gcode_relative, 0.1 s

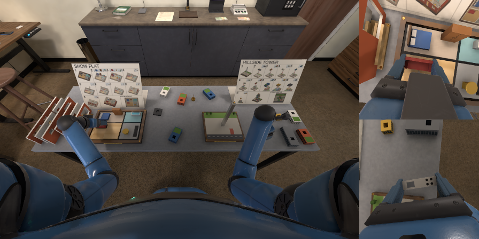R 451 -461 109, 12 -47 -87, -97 -24 0, 79. L 535 500 60, 54 0 -84, 0 -100 0, 67. Base. Head 0 56. Camera 101 0 740, 56 0 -83, 0 -100 0

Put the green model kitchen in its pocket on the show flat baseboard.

T1 G91 G1 X0.0 Y0.0 Z0.0 A0.0 B0.0 C0.0 S69.5
T2 G91 G1 X0.2 Y0.5 Z-2.0 A0.0 B0.0 C0.0 S57.4
